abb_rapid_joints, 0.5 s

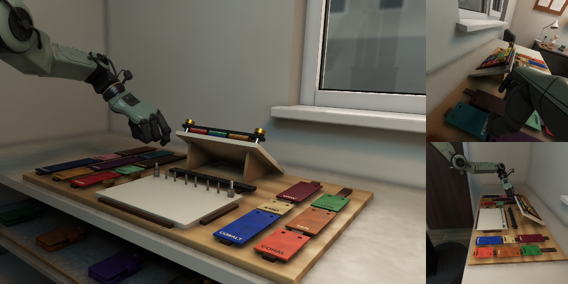R joints -9 32 53 -43 -86 127, 716 -63 75, 36 -12 -93, -30 -95 0, 36, tips 21 18 135, 20 94 137, 8 52 90, -14 48 80. Torso joints 762. Camera -167 -533 277, 93 31 -20, 32 -95 3
MoveAbsJ [-8.6,31.5,53.0,-42.7,-85.8,127.4], vmax, fine, tool0;
g_MoveTo 35.7;
Set_thumb [20.6,18.3,135.4];
Set_index [20.3,94.0,137.1];
Set_middle [8.0,52.1,89.9];
Set_ring [-13.5,48.3,79.8];
Set_torso [761.8];

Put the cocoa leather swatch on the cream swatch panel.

MoveAbsJ [-6.7,32.7,45.9,-42.8,-80.8,130.4], vmax, fine, tool0;
g_MoveTo 35.3;
Set_thumb [20.5,18.2,135.4];
Set_index [21.0,94.0,136.4];
Set_middle [8.1,52.1,90.0];
Set_ring [-13.6,48.3,79.9];
